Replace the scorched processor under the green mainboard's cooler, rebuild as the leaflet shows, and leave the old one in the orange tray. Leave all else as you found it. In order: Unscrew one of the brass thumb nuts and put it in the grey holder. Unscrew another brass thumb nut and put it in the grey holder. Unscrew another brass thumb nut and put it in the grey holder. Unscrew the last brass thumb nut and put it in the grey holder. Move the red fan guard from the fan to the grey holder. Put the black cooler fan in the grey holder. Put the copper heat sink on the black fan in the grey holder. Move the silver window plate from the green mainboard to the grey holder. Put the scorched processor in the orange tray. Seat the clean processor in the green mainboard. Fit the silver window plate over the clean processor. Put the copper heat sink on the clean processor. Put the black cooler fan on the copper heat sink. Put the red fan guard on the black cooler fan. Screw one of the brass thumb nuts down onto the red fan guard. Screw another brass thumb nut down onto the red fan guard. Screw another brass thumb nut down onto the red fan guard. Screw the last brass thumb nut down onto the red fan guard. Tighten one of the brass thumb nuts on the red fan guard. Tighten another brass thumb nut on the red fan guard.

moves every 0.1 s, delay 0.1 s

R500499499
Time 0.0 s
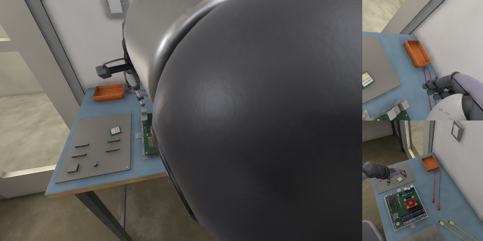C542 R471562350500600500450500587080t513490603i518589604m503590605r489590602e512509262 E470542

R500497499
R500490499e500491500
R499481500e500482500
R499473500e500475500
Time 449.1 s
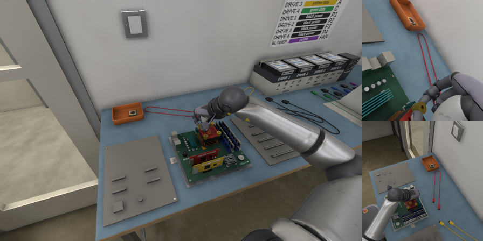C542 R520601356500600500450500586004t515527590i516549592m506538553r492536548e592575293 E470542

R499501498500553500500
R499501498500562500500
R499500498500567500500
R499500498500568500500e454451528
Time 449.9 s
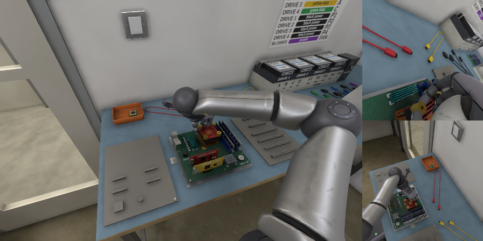C542 R521602355500600499578501562004t515527590i516549592m506538553r492536547e570548308 E470542

R498501499500568499500e436463502
R498500500500569500500e445479504
R498500500501569500500
R498500501501569500500
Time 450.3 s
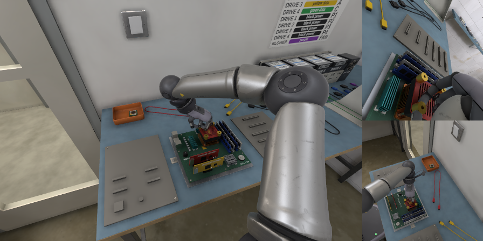C542 R521602354500600500599500484004t515527590i516549592m506538553r492536547e549535310 E470542

R498500501500568500500
R498500501500568501500
R499500501500568501500
R499500501500568501500
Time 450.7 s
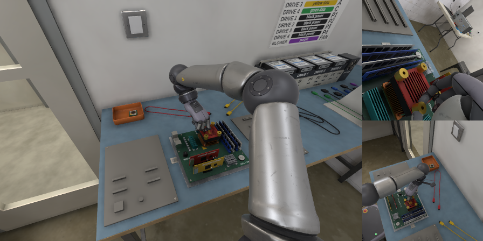C542 R520602354501600500554500416004t515527590i516549592m506538553r492536547e544539314 E470542

R499500502500569500500e536514499
R500500502500569500500e552520495
R501500501500569501500e564525488
R501500501500568501500e567528480
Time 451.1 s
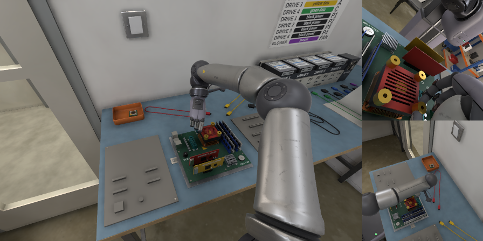C542 R519602355501600500473501404004t515527590i516549592m506538553r492536547e554545314 E470542

R501500501500569501500
R502500501501568501500
R501500500501561501500e551527468
R501500500500552502500e541536474
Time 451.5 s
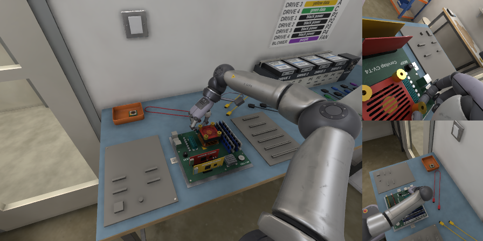C542 R520602355502600500410501456004t515527590i516549592m506538553r492536547e576552305 E470542

R500500499500539502500
R500500499500527501500e518528488
R499500499501515500500
hold
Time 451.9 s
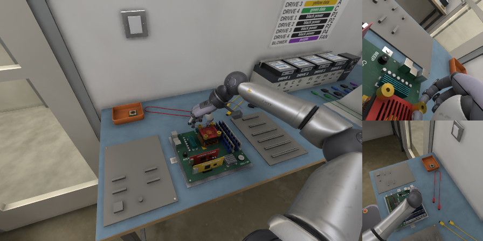C542 R520602356500600500400500507004t515527590i516549592m506538553r492536547e587563298 E470542

hold
hold
R500499499t502507497i501492496
R500499499500498500500t500503499i500497499
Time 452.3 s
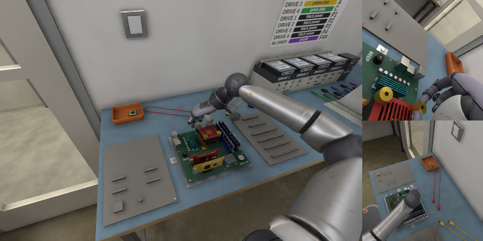C542 R520602356500600500401500513004t515527590i516549592m506538553r492536547e588565297 E470542

R499498499500491500500t500499500i500501500
R499499499500482500500t500498500i500502500
R499499499500470500500t500496500i500503499
R499499499500458500500t500496500i500504500
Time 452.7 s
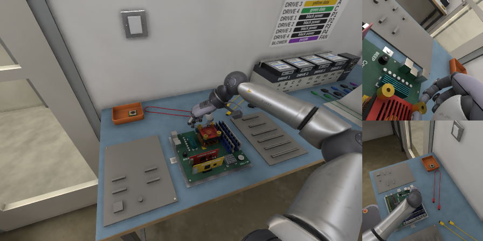C542 R520602356501600500400501499006t515526590i516551592m506538553r492536547e587562299 E470542

R498499498500447500500t500498500
R497499498500439501500i500502500
R497499498500434501500i499502500m500499503r500499503
R498499498500432500500m500500505r500498505
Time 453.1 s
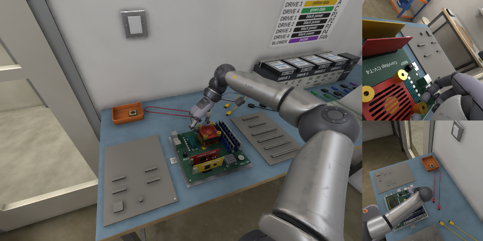C542 R520601355500600500421500439011t515523590i516555592m506538553r492536547e575554307 E470542

R499499498500432500500m500500505r500498506
R499499497500432500500m499500505r500499505
R500499498500432500500m499499504
R500499498500432499500m500499504r500500502e471487504
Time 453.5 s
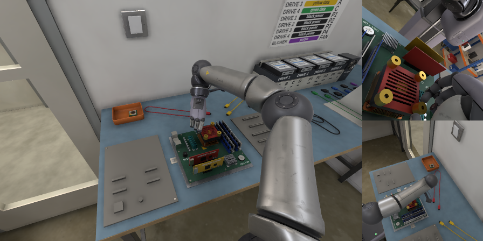C542 R519601355499600500493500400011t515523590i515556592m505537559r492534554e558551315 E470542

R501499498500432499500e475476497
R501499498500432499500e478465489
R502499498500433500500e486462483
R502498499500433500500
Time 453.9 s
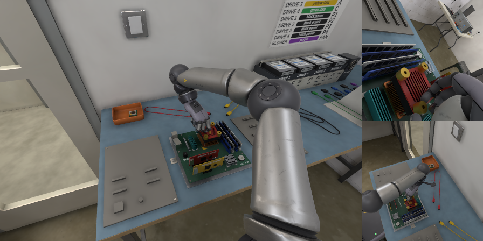C542 R520602354500600500570500428010t515523590i515556592m506536562r492534555e548544315 E470542

R502498499500432500500
R502499499500432500500
R501499500500432500500
R500499500500433500500
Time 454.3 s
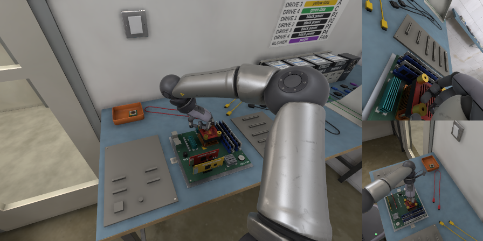C542 R521602355500600500600500504010t515523590i515556592m506536562r492534555e551535309 E470542

R500499500500433500500
R500499500500433500500
R499499500500432500500e564540481
R497499500501432500500e566571485
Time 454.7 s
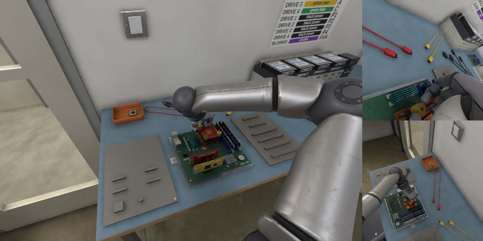C542 R521601355500600499564501577010t515523590i515556592m506536562r492534555e568537303 E470542

R497500501501432500500e558591486
R499500501501434500500
R501500501501441500500
R500499501501449500500
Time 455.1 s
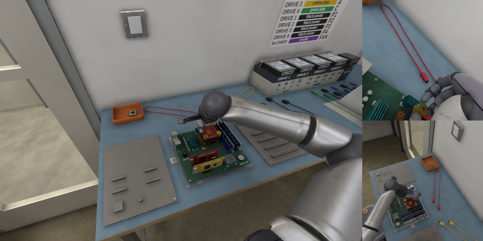C542 R520602355500600499487501599010t515523590i515556592m506536562r492534555e588563297 E470542

R499499501501461500500
R499499501501473500500
R500500500500485500500
hold
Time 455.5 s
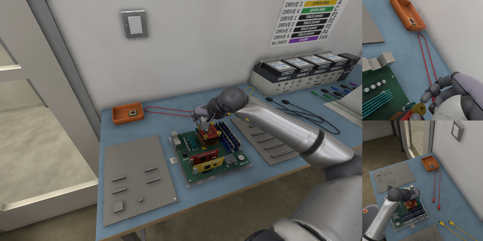C542 R520601356500600500444499583010t515523590i515556592m506536562r492534555e592575293 E470542

hold
R499499499
hold
Rt500504500i500495500
R499500499t500505500
Ri501494499
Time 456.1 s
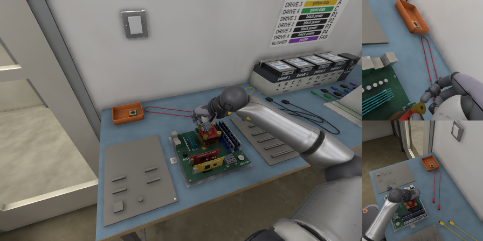C542 R520601356500600500442500581009t515524590i515555592m506536562r492534555e592576293 E470542

R499501499500501499500t500498500i501494500
Ri500497500
Rt500501499i500497498m500500499
R500500499500502500500t501506497i501495496m500500497r500500498
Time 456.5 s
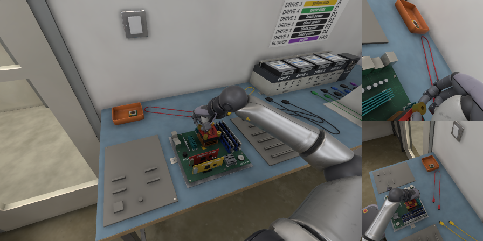C542 R520602356500600500442500582006t515525591i515549593m506536562r492534555e592575293 E470542

R500499499500509500500t500505498
R500499499500518500500t500502499i501497498m500500497r500500497
R500499499500530500500m500500497
R500499498500541500500r500500498e492477510
